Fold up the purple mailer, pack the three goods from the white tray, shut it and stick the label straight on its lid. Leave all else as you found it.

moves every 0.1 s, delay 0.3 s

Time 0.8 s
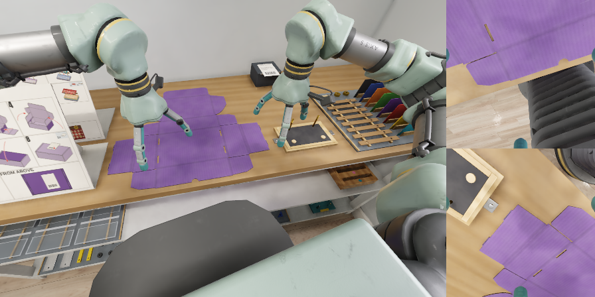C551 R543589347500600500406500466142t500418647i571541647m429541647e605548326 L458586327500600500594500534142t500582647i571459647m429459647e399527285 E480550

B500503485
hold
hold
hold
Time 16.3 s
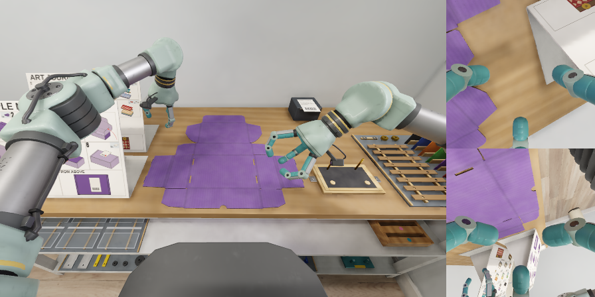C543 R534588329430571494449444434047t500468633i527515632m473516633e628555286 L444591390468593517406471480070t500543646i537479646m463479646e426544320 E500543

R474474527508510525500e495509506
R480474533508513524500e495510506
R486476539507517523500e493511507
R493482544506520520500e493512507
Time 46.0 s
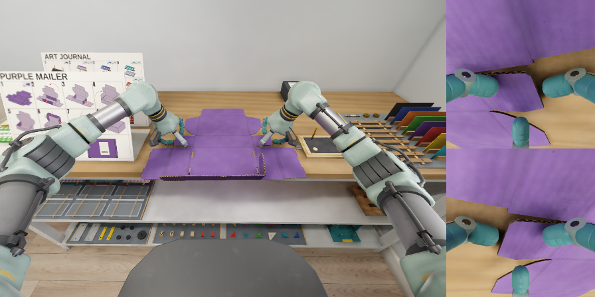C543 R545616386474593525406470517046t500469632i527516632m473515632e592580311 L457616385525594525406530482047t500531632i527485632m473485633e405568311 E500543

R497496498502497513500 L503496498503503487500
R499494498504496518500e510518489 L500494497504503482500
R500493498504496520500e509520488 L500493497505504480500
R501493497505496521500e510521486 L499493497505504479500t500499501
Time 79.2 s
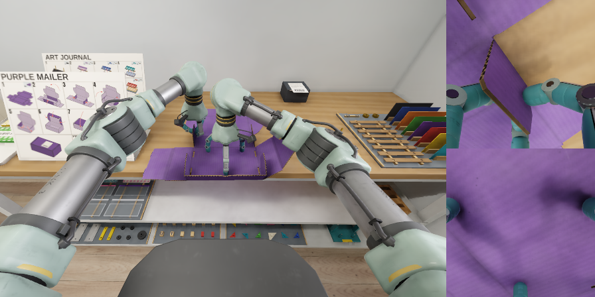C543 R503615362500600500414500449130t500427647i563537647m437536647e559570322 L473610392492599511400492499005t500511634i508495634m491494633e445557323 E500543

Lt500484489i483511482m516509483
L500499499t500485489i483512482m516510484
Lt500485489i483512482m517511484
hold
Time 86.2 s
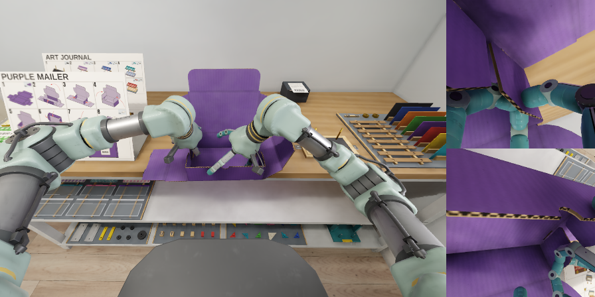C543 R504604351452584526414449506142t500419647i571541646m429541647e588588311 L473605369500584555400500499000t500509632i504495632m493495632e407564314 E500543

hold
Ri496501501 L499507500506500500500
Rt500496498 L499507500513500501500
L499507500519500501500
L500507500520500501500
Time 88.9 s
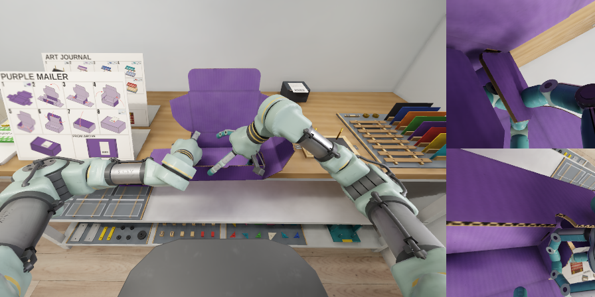C543 R504604349451583525414449500142t500418647i570541647m429541647e589589310 L473605369499541591400499500000t500509633i504495632m494495632e404581308 E500543

Rt500502501
Rt500504501
Rt500504501
hold
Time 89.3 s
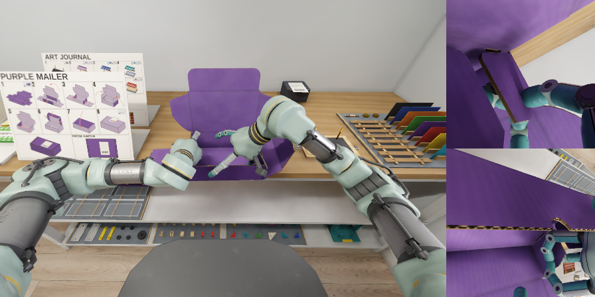C543 R504603348449582525415448498142t500413645i571541647m429541647e589590309 L473605369499541591400499500000t500509633i504495632m494495632e404581307 E500543

hold
hold
R500498499
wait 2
R500486499t500509500i493496500m508496500
R500474499t500512500i490494500m511494500
R500464499t500511500i491495499m510495500e499473511
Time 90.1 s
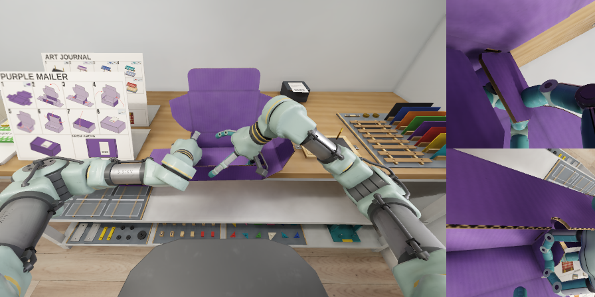C543 R504603348448582525415447498142t500418646i571541647m429541647e590590309 L473605369499541591400499499000t500509633i504495632m494495632e404581307 E500543

R501464499500500499500t500508500i492495499m509495500e498472511
R504464501498500497500t500506500i491494500m510494500e498468511
R509466502497499495500t500505500i490494500m510494500
R515468503494498492500t500506500i490494500m509494500
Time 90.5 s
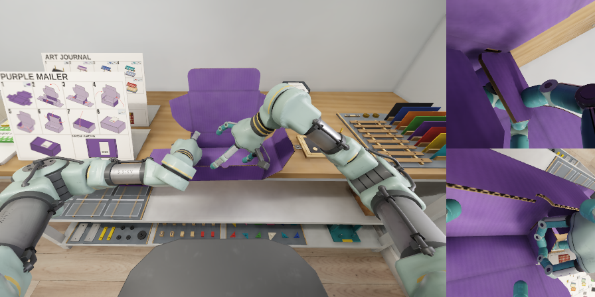C543 R504593348448582525415447498121t500431647i559534647m441534647e590581312 L473605369499541591400499499000t500509633i504495632m494495632e404581307 E500543

R520471504493497489500t500507500i490494500m510494500
R524474505491496487500t500508500i490494500m510494500
R526477506490496486500t500508500i490494498m510494498
R528479506490496487500t500508500i490494494m510494493
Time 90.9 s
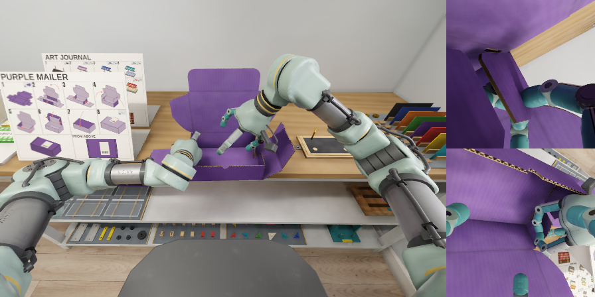C543 R509582349456587519411455499097t500439647i547527647m453527647e591566315 L473605369499541591400499499000t500509633i504495632m494495632e404581307 E500543

R529481506491496488500t500509500i490494490m511494489
R531485505492496491500t500508500i490494488m510495488
R532488505494497495500t500511494i496498494m504498494
R534493504496498500500t500512490i497498496m502499496e515497493
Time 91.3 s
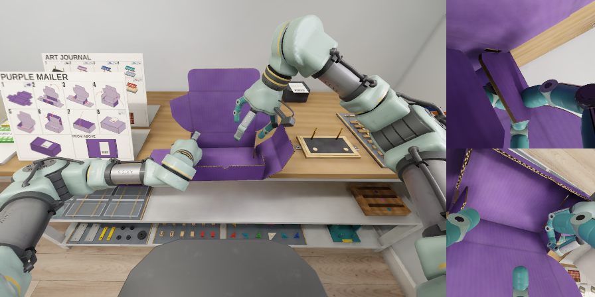C543 R519575351470595506405470499069t500450647i534519641m467519640e591550316 L473605369499541591400499499000t500509633i504495632m494495632e404581307 E500543

R535496503497499504500t500512488e520506491
R536500502498500506500t500509494i496498498m503498498e523515489
R536500502499500508500t500508501i490495495m509495496e525516487 Le501503500
R536502503500500509500t500498501i500500499m500500501
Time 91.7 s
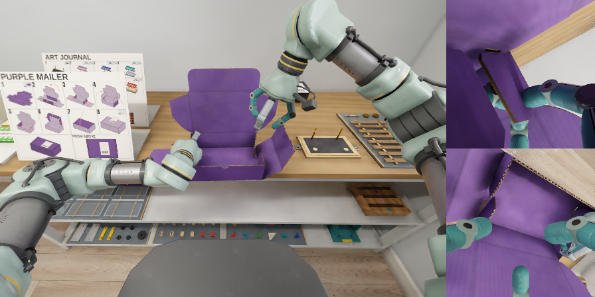C543 R529572352472596500404472497052t500463639i528516634m472516633e594546314 L473605369499541591400499499000t500509633i504495632m494495632e404581307 E500543

R536501503500500509500t500500497i502501501m498501501
R536503503500500509500t500498496i505503502
R535503502500500510500t500500498m498501500
R534507503500500512500t500500499
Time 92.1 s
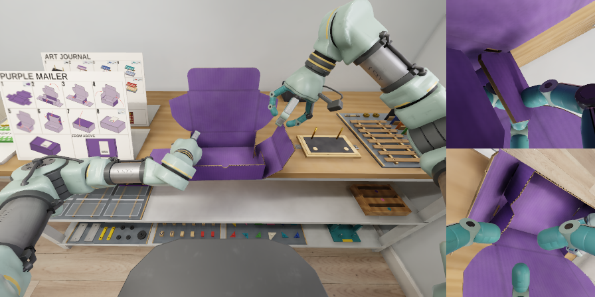C543 R542572354463593498407463498042t500469637i524514631m476514632e603551309 L473605369499541591400499499000t500509633i504495632m494495632e403581307 E500543

R531513504500500515500
R527521505499500518500
R522527505499500520500
R516531504499500520500
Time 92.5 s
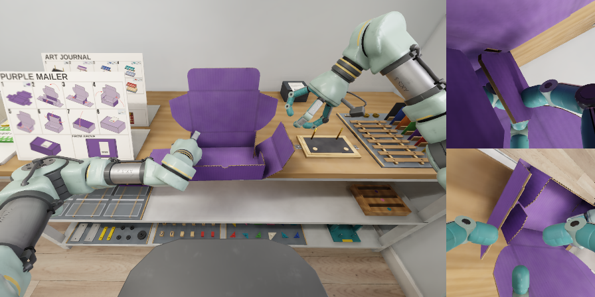C543 R554574355451587498413451498047t500468633i527516632m473515632e612556303 L473605369499541591400499499000t500509633i504495632m494495632e403581307 E500543

R511533504500500519500e501542488
R506534503500500515500e497538491 L500504499
R501534501500501511500e495534493
R497534500500500506500
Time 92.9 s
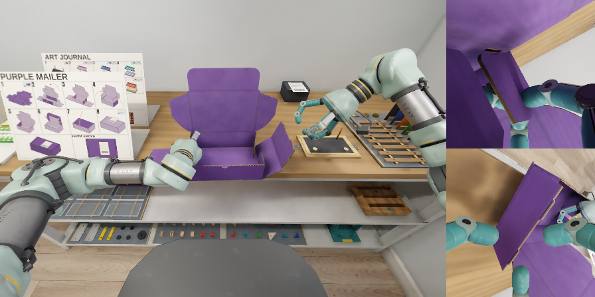C543 R562583357431572497428431498047t500469633i527516632m473515632e617569297 L473605369499541591400499499000t500509633i504495632m494495632e403581307 E500543

R494532499500500504500
R495522499
hold
hold
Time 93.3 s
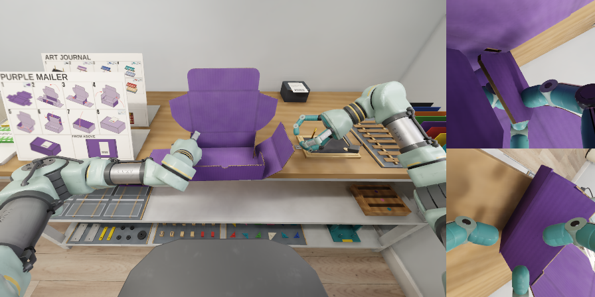C543 R562596358422563497437422498047t500469633i527516632m473515632e616582294 L473605369499541591400499499000t500509633i504495632m494495632e403581307 E500543

hold
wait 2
R485498499
R470498499
R458498499
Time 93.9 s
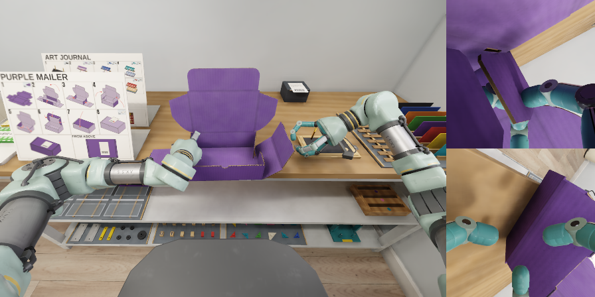C543 R561600358421562497438421498047t500469633i527516632m473515632e615586293 L473605369499541591400499499000t500509633i504495632m494495632e403581307 E500543

R457497499500501500500
R458495499
R459493499
R462493499
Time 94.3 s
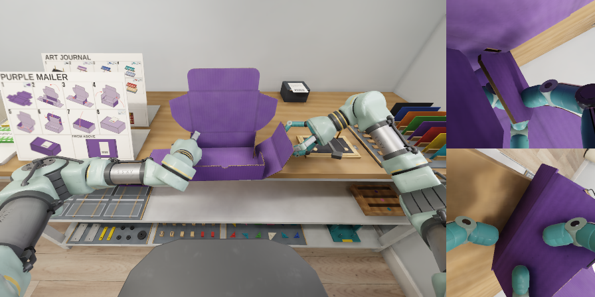C543 R550600358421562497438421499047t500469633i527516632m473515632e612588295 L473605369499541591400499499000t500509633i504495632m494495632e403581307 E500543

R466494499
R470494498501500497500
R473494498501500494500
R478496498501500488500e484488517
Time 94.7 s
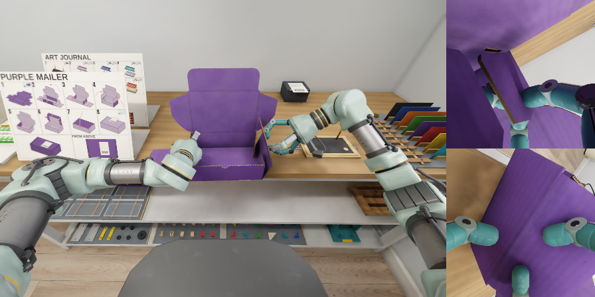C543 R537598358421562498438421499047t500469633i527516632m473515632e607589298 L473605369499541591400499499000t500509633i504495632m494495632e403581307 E500543

R484499499500500483500
R490502499500500479500m499501501
R493504499501500477500
R494504499501500476500i501501501
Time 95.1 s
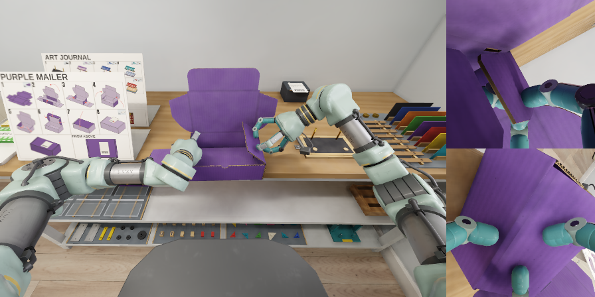C543 R528597357430571498429430498046t500469633i527515632m473515632e602586304 L473605369499541591400499499000t500509633i504495632m494495632e403581307 E500543

R495505499501500476500
R495506499500500476500
R496507499500500476500i501501502
R497508499500500476500m498502502
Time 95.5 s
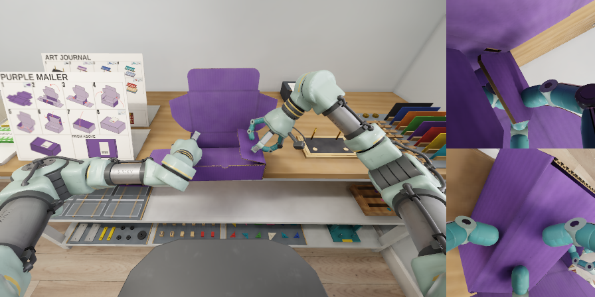C543 R527599357449586499414449498046t500468633i527515632m473515632e599578308 L473605369499541591400499499000t500509633i504495632m494495632e403581307 E500543

R498509499500500476500i501501502
R498510499501500477500
R498512499501500478500
R499512500500500484500
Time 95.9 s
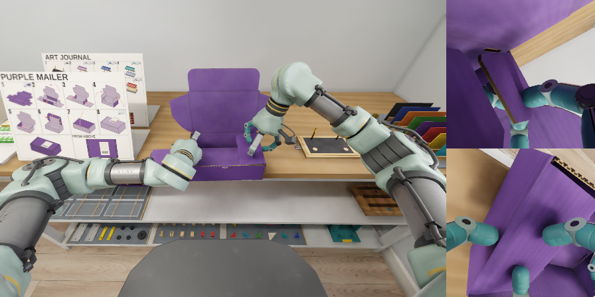C543 R527601357476597499403476498047t500468633i527516633m473516633e593568314 L473605369499541591400499499000t500509633i504495632m494495632e404581307 E500543

hold
Ri502501502m499500501
Rt500501499
Rt500502500i499499500m502498500
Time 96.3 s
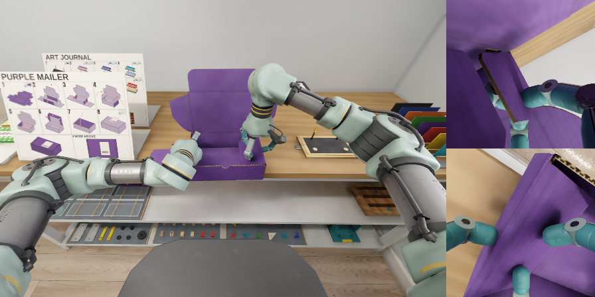C543 R527604358499600500400499498048t500468633i527516633m472517633e585560318 L473605369499541591400499499000t500509633i504495632m494495632e404581308 E500543

R501503499t500504499i496497498m505496498e498508500
R501510499t500505499i493495497m507495497
R501519499t500505498m507495497
R500526499i497498498m503497498
R500528498t500502499i501500500m499500500
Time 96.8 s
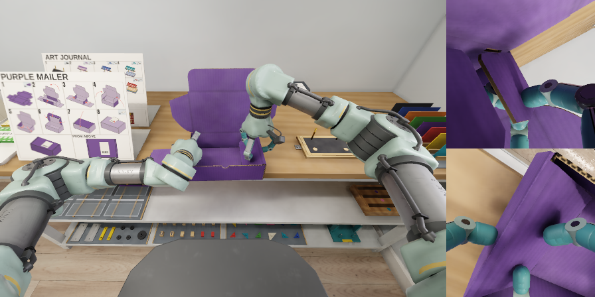C543 R527605358500600500400500498047t500468633i527516633m473517633e584560319 L473605369499541591400499499000t500509633i504495632m494495632e404581307 E500543

R499520498t500501500i503501501m497501501
Ri503501502m496501502
Ri503501502
Rt500501500
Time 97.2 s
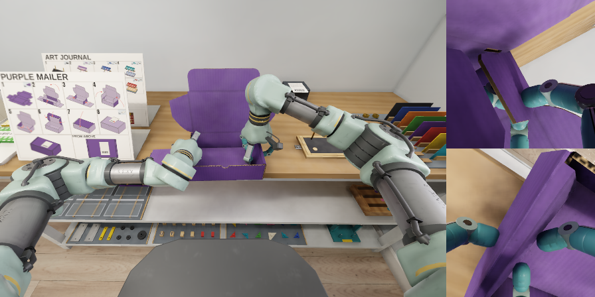C543 R527612358500600500400500498038t500470632i521513630m479513630e583566318 L473605369499541591400499499000t500509633i504495632m494495632e404581307 E500543

Ri502500501m498500501
R500501499t500502500i500499500m500499500
R501501499t500507498i494496497m506496497
R503501499500500499500t500512495i487492492m513492492
R504501499500500498500t500515493i483489489m517490489
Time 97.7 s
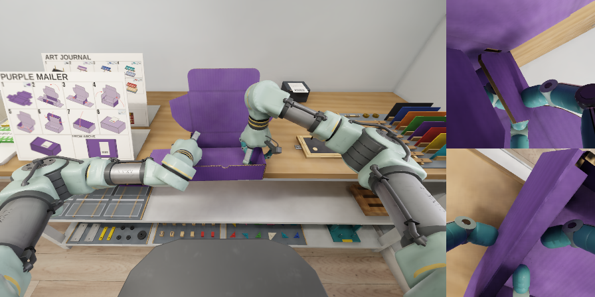C543 R527614358500600500400500498043t500469632i525515632m475515632e583568318 L473605369499541591400499499000t500509633i504495632m494495632e404581307 E500543

R503500499i488492492m512492492
R503500499500500498500t500516493i490492495m510492495
R504500499t500516493m507492498
R505500499500500498500t500517493i493492497m507492498
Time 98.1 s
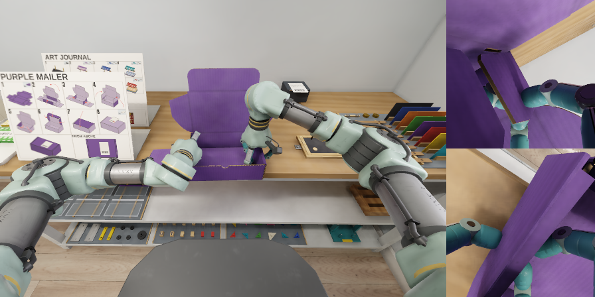C543 R528615358502600500400502498024t500473631i513511626m487510625e584568317 L473605369499541591400499499000t500509633i504495632m494495632e404581307 E500543

R506501499t500516492m506491497
R506502499500500498500
R507502499500500498500
hold
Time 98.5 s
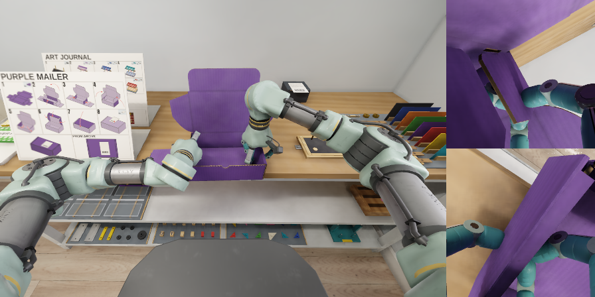C543 R529614358503600500400503498020t500476633i509512626m491512626e584567318 L473605369499541591400499499000t500509633i504495632m494495632e404581307 E500543

hold
hold
hold
R505502500499500503500
